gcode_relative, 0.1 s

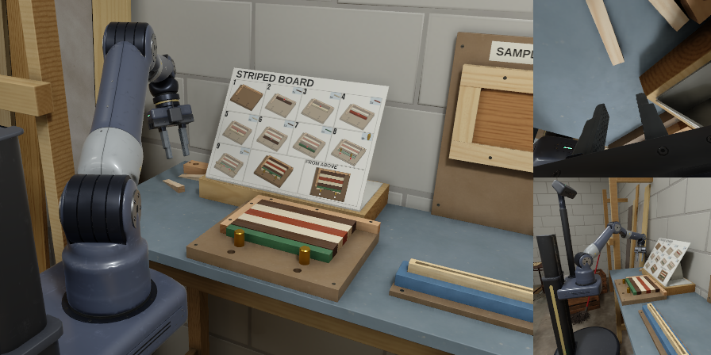R 555 208 113, -21 -35 -91, 86 -50 0, 36. Base. Camera -556 -619 601, 83 42 -38, 46 -89 2

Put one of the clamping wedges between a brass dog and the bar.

G91 G1 X7.0 Y10.2 Z0.3 A0.1 B-0.1 C0.5 S36.3
